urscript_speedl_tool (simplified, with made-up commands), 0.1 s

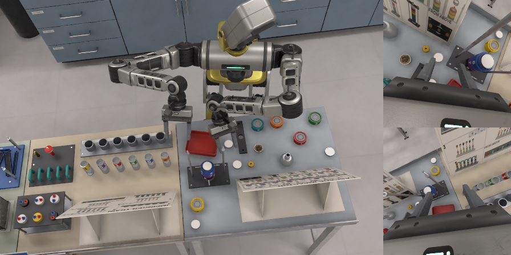R -164 1351 704, -7 82 -57, -99 0 11, 74. L 31 1498 717, 20 81 -55, -93 -1 -36, 56. Base. Camera 1625, -7 88 48, 100 8 0

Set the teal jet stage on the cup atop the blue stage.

right: speedl(in_tool([-0.046, -0.143, -0.033, 0.49, -0.03, -0.66]), a=5)
right: rq_move(83)
left: speedl(in_tool([0.063, -0.216, 0.051, 0.28, 0.00, -0.42]), a=5)
left: rq_move(126)
set_base([0.000, 0.000, 0.00])
